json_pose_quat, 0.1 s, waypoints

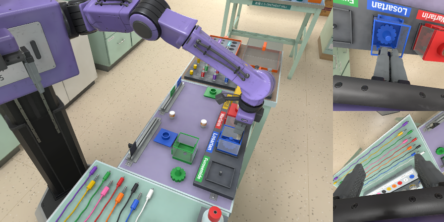R 356 -47 409, 0 0 -100, 0 100 0, 94. L 591 490 131, -11 10 -99, -43 89 13, 7. Base. Camera 840 -46 704, -56 48 -68, 65 76 0
{"right": {"position": [0.356, -0.047, 0.409], "rotation": [0.000, 0.001, 1.000, 0.000], "gripper": 0.094}, "left": {"position": [0.591, 0.490, 0.131], "rotation": [0.043, 0.222, -0.972, -0.059], "gripper": 0.007}, "base": [0.000, 0.000, 0.000]}

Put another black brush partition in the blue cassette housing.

{"right": {"position": [0.355, -0.047, 0.410]}, "left": {"position": [0.594, 0.487, 0.122], "rotation": [0.044, 0.222, -0.972, -0.063], "gripper": 0.000}}
